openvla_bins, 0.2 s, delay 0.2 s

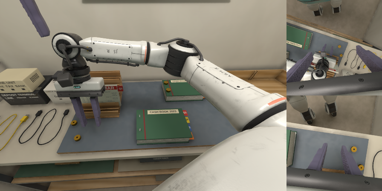R -192 99 414, 0 89 46, -100 2 -5, 41. L -202 -73 130, 0 73 69, -87 34 -36, 128. Base. Head -30 43. Camera 494, 0 -73 -69

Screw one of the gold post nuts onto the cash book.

102 137 136 147 108 112 82 128 128 128 128 128 128 255 128 128 128 128 128
